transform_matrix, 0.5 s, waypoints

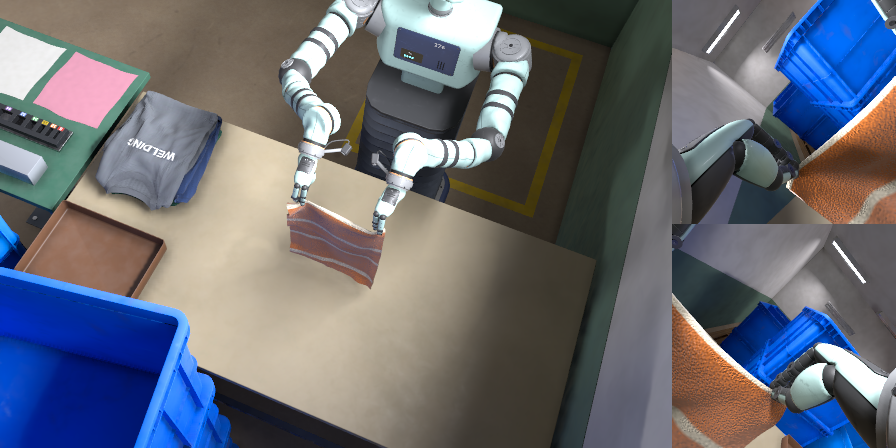R 696 -124 1218, 36 0 -93, 93 0 36, 0, tips 12 34 103, 18 40 105, 4 34 103. L 695 75 1219, 35 0 -94, -94 -1 -35, 0, tips 12 -30 104, 17 -34 102, 3 -39 106. Base. Camera 1468 207 2671, -45 -14 -88, -37 93 5
right matrix: -0.003 0.935 0.356 0.696 1.000 0.003 0.001 -0.124 0.000 0.356 -0.935 1.218; gripper: 0.000; thumb: 0.012 0.034 0.103; index: 0.018 0.040 0.105; middle: 0.004 0.034 0.103
left matrix: 0.004 -0.936 0.353 0.695 -1.000 -0.006 -0.003 0.075 0.005 -0.353 -0.936 1.219; gripper: 0.000; thumb: 0.012 -0.030 0.104; index: 0.017 -0.034 0.102; middle: 0.003 -0.039 0.106
base: 0.000 0.000 0.000

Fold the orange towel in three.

right matrix: -0.002 0.941 0.337 0.707 1.000 0.002 0.001 -0.128 0.001 0.337 -0.941 1.212; thumb: 0.016 0.058 0.090; index: 0.015 0.020 0.093; middle: 0.005 0.029 0.100
left matrix: 0.004 -0.938 0.346 0.706 -1.000 -0.005 -0.001 0.072 0.003 -0.346 -0.938 1.213; thumb: 0.017 -0.057 0.091; index: 0.015 -0.020 0.094; middle: 0.004 -0.029 0.100
base: 0.040 -0.006 0.002
